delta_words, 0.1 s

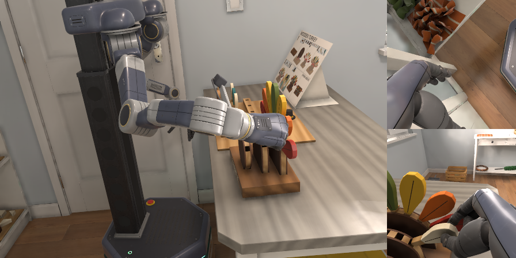R 154 371 760, 19 74 65, 98 -16 -11, 2, tips 15 33 124, 16 55 125, 7 45 63, -10 43 56, -22 42 51. L -154 748 1670, -42 91 6, -90 -42 12, 96, tips 15 12 123, 21 -106 124, 4 -106 125, -13 -107 122, -28 -104 102. Base. Camera 1310, -4 40 92, 99 11 0

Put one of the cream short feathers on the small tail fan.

R right 1 away 1 tipleft 1 close 2t502515495i502488495m500499500r500499500l500500500 L right 0 B500500500
